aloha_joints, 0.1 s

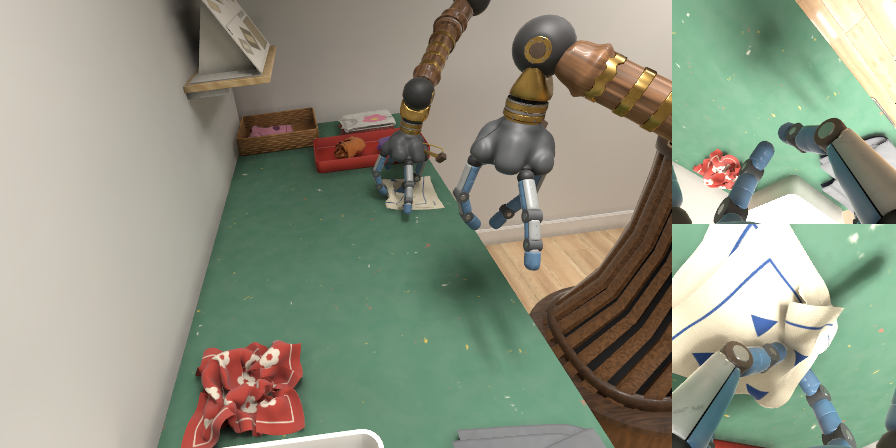R joints 47 66 -117 94 48 -60 63, 681 -211 26, 24 0 -97, 97 2 24, 23, tips 0 -10 179, 140 0 161, 0 33 179, -140 0 160. L joints 70 42 -85 120 41 -107 37, 599 293 218, 17 0 -98, -98 -2 -17, 15, tips 0 5 176, 139 0 161, 0 -29 179, -140 0 160. Torso joints 481. Base. Camera 869 934 644, 0 -85 -52, -99 7 -10
[1.215, 0.738, -1.487, 2.099, 0.716, -1.863, 0.653, 0.08, 0.000, 0.005, 0.176, 0.139, 0.000, 0.161, 0.000, -0.029, 0.179, -0.140, 0.000, 0.160, 0.824, 1.155, -2.041, 1.638, 0.842, -1.048, 1.106, 0.12, 0.000, -0.010, 0.179, 0.140, 0.000, 0.161, 0.000, 0.033, 0.179, -0.140, 0.000, 0.160, 0.481, 0.000, 0.000, 0.000]

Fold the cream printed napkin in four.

[1.215, 0.738, -1.487, 2.098, 0.716, -1.863, 0.653, 0.07, 0.000, 0.005, 0.176, 0.140, 0.000, 0.160, 0.000, -0.029, 0.179, -0.140, 0.000, 0.160, 0.824, 1.155, -2.041, 1.638, 0.843, -1.048, 1.105, 0.15, 0.000, -0.010, 0.179, 0.139, 0.000, 0.161, 0.000, 0.040, 0.178, -0.140, 0.000, 0.160, 0.481, 0.000, 0.000, 0.000]
